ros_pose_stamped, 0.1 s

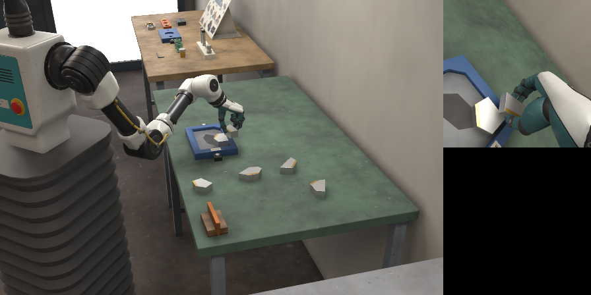R 566 -311 87, 0 1 -100, 87 -50 0, 27, tips 15 25 124, 24 68 125, 7 67 126, -10 42 56, -22 42 51. Base. Camera -918 -1071 918, 77 42 -48, 46 -89 -3
pose: {position: {x: 0.5658, y: -0.3110, z: 0.0868}, orientation: {x: -0.865, y: -0.502, z: -0.002, w: 0.003}}
gripper: {position: 0.0274}
thumb: {thumb_x: 0.0151, thumb_y: 0.0251, thumb_z: 0.1245}
index: {index_x: 0.0238, index_y: 0.0679, index_z: 0.1254}
middle: {middle_x: 0.0066, middle_y: 0.0671, middle_z: 0.1257}
ring: {ring_x: -0.0101, ring_y: 0.0420, ring_z: 0.0561}
little: {little_x: -0.0218, little_y: 0.0417, little_z: 0.0507}
base: {forward: 0.0000, left: 0.0000, turn_left: 0.000}

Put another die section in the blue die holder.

pose: {position: {x: 0.5944, y: -0.2625, z: 0.0862}, orientation: {x: -0.908, y: -0.419, z: 0.001, w: -0.001}}
gripper: {position: 0.0129}
thumb: {thumb_x: 0.0171, thumb_y: 0.0457, thumb_z: 0.1184}
index: {index_x: 0.0225, index_y: 0.0573, index_z: 0.1226}
middle: {middle_x: 0.0060, middle_y: 0.0561, middle_z: 0.1217}
ring: {ring_x: -0.0102, ring_y: 0.0423, ring_z: 0.0558}
little: {little_x: -0.0212, little_y: 0.0413, little_z: 0.0516}
